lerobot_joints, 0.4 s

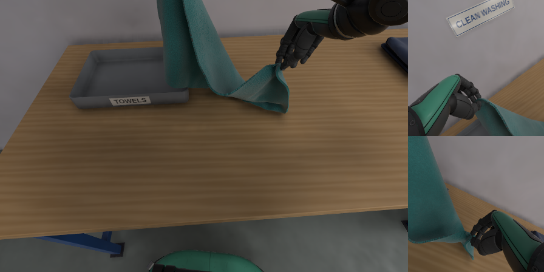R joints 73 54 -53 118 56 -76 57, 542 -131 194, 7 23 -97, 99 6 9, 0, tips 15 40 123, 22 56 126, 4 53 124, -13 51 122, -28 53 109. L joints 89 41 -44 107 50 -81 49, 598 118 388, 40 -24 -89, -91 5 -42, 1, tips 15 -41 122, 21 -57 125, 4 -57 124, -12 -52 121, -27 -54 109. Torso joints 211. Base. Head 5 45. Camera 150 7 449, 58 6 -81, 9 -100 -1
{"right_j1.pos": 73.3, "right_j2.pos": 53.6, "right_j3.pos": -52.7, "right_j4.pos": 118.1, "right_j5.pos": 56.2, "right_j6.pos": -76.3, "right_j7.pos": 57.0, "right_grip.pos": 0, "right_thumb_x.pos": 15.1, "right_thumb_y.pos": 40.1, "right_thumb_z.pos": 122.7, "right_index_x.pos": 21.5, "right_index_y.pos": 56.4, "right_index_z.pos": 125.6, "right_middle_x.pos": 4.2, "right_middle_y.pos": 53.2, "right_middle_z.pos": 123.6, "right_ring_x.pos": -12.7, "right_ring_y.pos": 51.2, "right_ring_z.pos": 122.0, "right_little_x.pos": -27.6, "right_little_y.pos": 52.8, "right_little_z.pos": 109.3, "left_j1.pos": 88.8, "left_j2.pos": 41.0, "left_j3.pos": -43.8, "left_j4.pos": 107.0, "left_j5.pos": 50.4, "left_j6.pos": -81.1, "left_j7.pos": 49.2, "left_grip.pos": 1, "left_thumb_x.pos": 14.7, "left_thumb_y.pos": -40.9, "left_thumb_z.pos": 122.2, "left_index_x.pos": 21.1, "left_index_y.pos": -57.5, "left_index_z.pos": 124.9, "left_middle_x.pos": 3.8, "left_middle_y.pos": -56.5, "left_middle_z.pos": 124.4, "left_ring_x.pos": -12.4, "left_ring_y.pos": -52.2, "left_ring_z.pos": 121.5, "left_little_x.pos": -27.1, "left_little_y.pos": -54.3, "left_little_z.pos": 109.0, "t1.pos": 211.0, "forward.pos": 0.0, "left.pos": 0.0, "turn_left.pos": 0.0, "pan.pos": 5.0, "tilt.pos": 45.1}

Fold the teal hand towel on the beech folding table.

{"right_j1.pos": 74.3, "right_j2.pos": 59.1, "right_j3.pos": -45.6, "right_j4.pos": 115.9, "right_j5.pos": 70.7, "right_j6.pos": -72.2, "right_j7.pos": 44.3, "right_grip.pos": 0, "right_thumb_x.pos": 16.2, "right_thumb_y.pos": 50.0, "right_thumb_z.pos": 119.0, "right_index_x.pos": 20.5, "right_index_y.pos": 47.5, "right_index_z.pos": 122.6, "right_middle_x.pos": 4.2, "right_middle_y.pos": 52.6, "right_middle_z.pos": 123.6, "right_ring_x.pos": -12.7, "right_ring_y.pos": 50.6, "right_ring_z.pos": 122.0, "right_little_x.pos": -27.7, "right_little_y.pos": 52.6, "right_little_z.pos": 109.3, "left_j1.pos": 86.2, "left_j2.pos": 48.4, "left_j3.pos": -38.3, "left_j4.pos": 111.7, "left_j5.pos": 60.9, "left_j6.pos": -81.4, "left_j7.pos": 48.2, "left_grip.pos": 0, "left_thumb_x.pos": 16.8, "left_thumb_y.pos": -48.7, "left_thumb_z.pos": 119.4, "left_index_x.pos": 20.1, "left_index_y.pos": -50.9, "left_index_z.pos": 122.7, "left_middle_x.pos": 4.0, "left_middle_y.pos": -53.9, "left_middle_z.pos": 123.4, "left_ring_x.pos": -12.5, "left_ring_y.pos": -52.1, "left_ring_z.pos": 121.5, "left_little_x.pos": -27.0, "left_little_y.pos": -54.2, "left_little_z.pos": 109.0, "t1.pos": 211.1, "forward.pos": 0.0, "left.pos": 0.2, "turn_left.pos": 0.0, "pan.pos": 5.1, "tilt.pos": 44.9}
